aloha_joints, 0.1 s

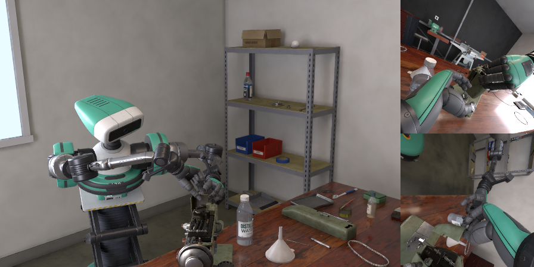R joints 126 -9 -82 45 -53 71 71, 603 236 214, 45 46 -77, -83 54 -16, 0, tips 15 35 125, 23 48 123, 4 47 122, -10 43 56, -22 42 51. L joints -36 68 57 136 50 -14 100, 554 269 180, 52 -80 -32, -86 -49 -16, 36, tips 15 -21 124, 24 -72 126, 6 -72 125, -10 -40 67, -21 -39 59. Torso joints 57. Camera 1961 -246 794, -92 33 -23, 34 94 -2
[-0.633, 1.189, 0.989, 2.377, 0.874, -0.251, 1.741, 0.38, 0.015, -0.021, 0.124, 0.024, -0.072, 0.126, 0.006, -0.072, 0.125, -0.010, -0.040, 0.067, -0.021, -0.039, 0.059, 2.206, -0.160, -1.431, 0.788, -0.932, 1.246, 1.234, 0.00, 0.015, 0.035, 0.125, 0.023, 0.048, 0.123, 0.004, 0.047, 0.122, -0.010, 0.043, 0.056, -0.022, 0.042, 0.051, 0.057]

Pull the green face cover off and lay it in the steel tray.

[-0.627, 1.191, 0.984, 2.376, 0.870, -0.253, 1.746, 0.38, 0.015, -0.021, 0.124, 0.024, -0.072, 0.126, 0.006, -0.073, 0.125, -0.010, -0.040, 0.067, -0.021, -0.039, 0.059, 2.208, -0.158, -1.431, 0.790, -0.933, 1.249, 1.225, 0.00, 0.016, 0.057, 0.116, 0.021, 0.040, 0.119, 0.005, 0.041, 0.119, -0.011, 0.044, 0.055, -0.022, 0.042, 0.051, 0.057]
